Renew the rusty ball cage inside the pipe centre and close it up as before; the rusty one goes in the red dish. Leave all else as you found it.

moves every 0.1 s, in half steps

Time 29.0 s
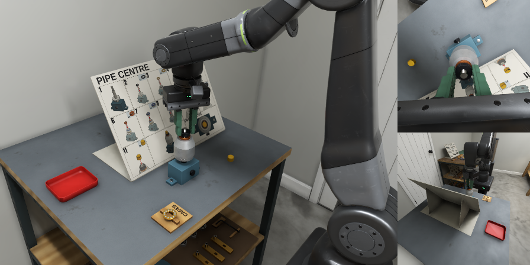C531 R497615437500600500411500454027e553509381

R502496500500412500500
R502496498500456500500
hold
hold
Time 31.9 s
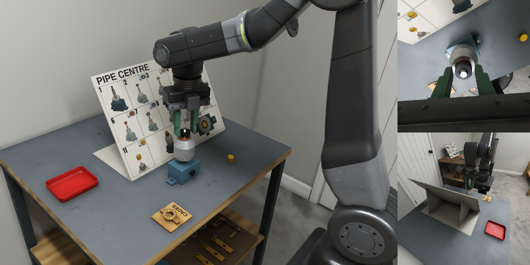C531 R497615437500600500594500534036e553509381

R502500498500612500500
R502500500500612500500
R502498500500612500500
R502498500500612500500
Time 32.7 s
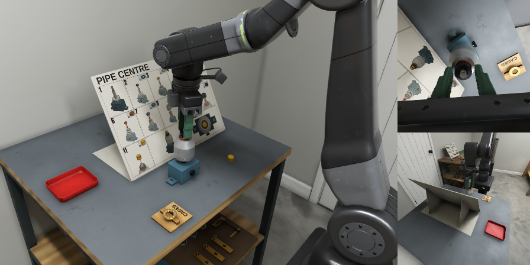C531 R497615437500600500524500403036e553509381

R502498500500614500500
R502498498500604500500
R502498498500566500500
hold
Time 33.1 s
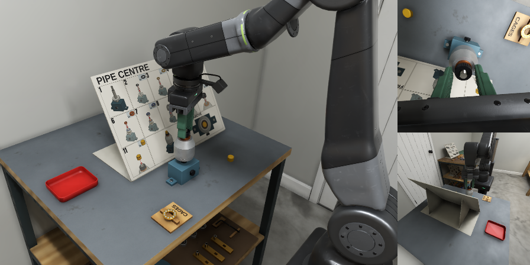C531 R497615437500600500464500407036e554509381

hold
R502500500500500500464
hold
hold
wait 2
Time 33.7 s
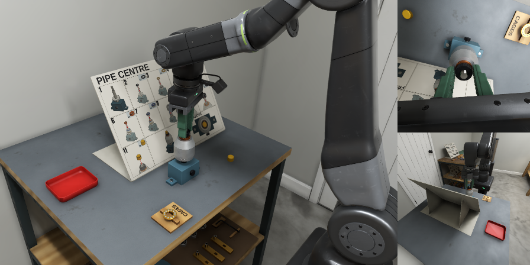C531 R497615437500600500464500407027e553509381

hold
R500498498500492500500
R500498498500452500500
R500496498500412500500
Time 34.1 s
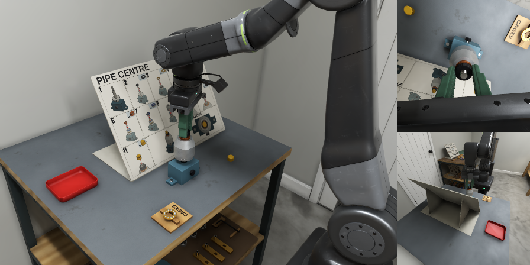C531 R497615437500600500478500402027e553509381

R500496498500392500500
R500496498500388500500
R500496498500386500500
R502494498500386502500
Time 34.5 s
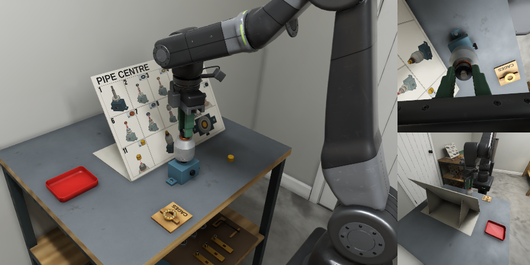C531 R497615438500600500556500417027e553509381

R502494496500388502500
R502494496500388500500
R502494496500388500500
R502494496500386500500
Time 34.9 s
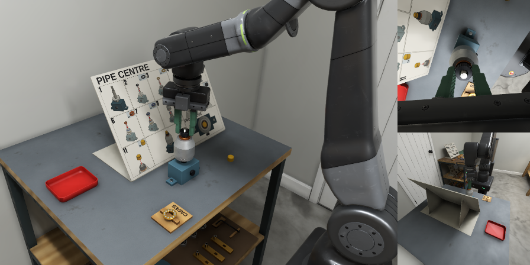C531 R497615438500600500599500486027e554509381

R502494496500386500500
R502494496500388500500
R504494496500388500500
R504494496500386500500
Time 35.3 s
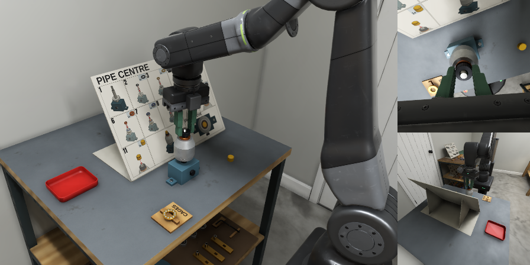C531 R497615438500600500577500564027e554509381

R504494496500386500500
R504494496500388498500
R504494496500388498500
R504494498500388500500
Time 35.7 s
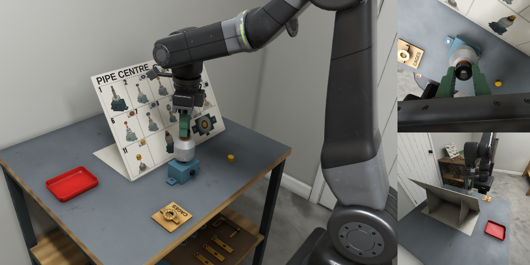C531 R497615437500600500504500600027e554509380

R504494498500386500500
R504494498500386500500
R504494498500388500500
R504494498502388500500
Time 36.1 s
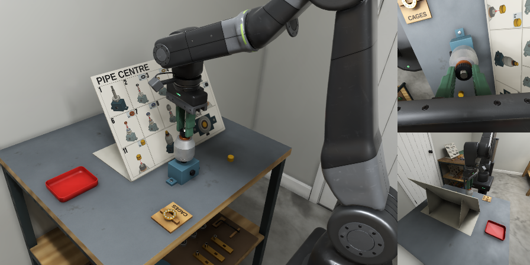C531 R497615437500600500428500570027e554509381

R504494500502386500500
R504494500500386500500
R504494500500388500500
R502494500502388500500
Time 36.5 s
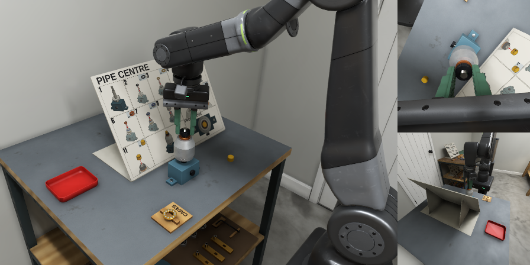C531 R497615437500600500400500493027e554509381

R502494500502388500500
R502494500500394500500
R502494500500434500500
R502494500500476500500
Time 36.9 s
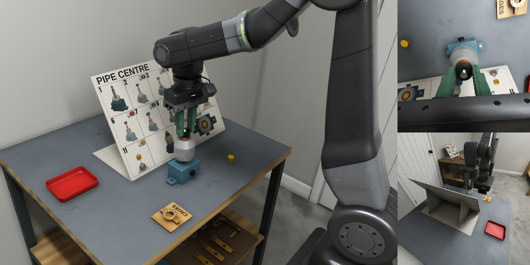C531 R497615437500600500428500431027e554509381

hold
hold
R502494500500500500510
R502494500500500500509
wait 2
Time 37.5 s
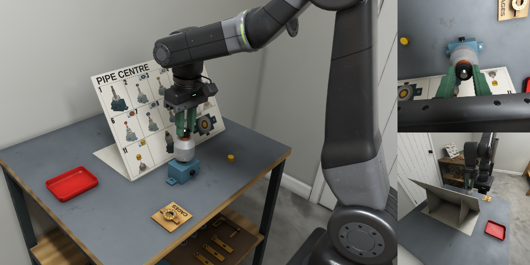C531 R497615437500600500429500430035e554509381

R502496498
hold
R502500498500508500500
R502500498500546500500
